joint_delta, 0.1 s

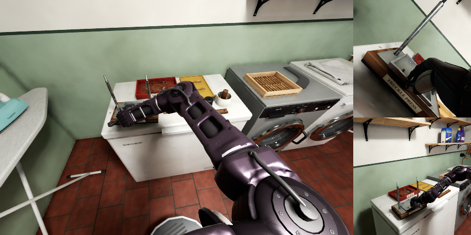R joints 86 15 -120 71 32 -60 107, 672 -83 57, 30 -11 -95, 91 -27 32, 7, tips 13 31 104, 17 52 105, 3 50 105, -11 49 102, -23 46 91. Torso joints 698. Base. Head -30 46. Camera 121 -42 570, 59 -35 -73, -50 -86 0

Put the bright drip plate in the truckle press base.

R500500500500501500500513t500493500i500507500m501505500r500506500l500507500 B500500500
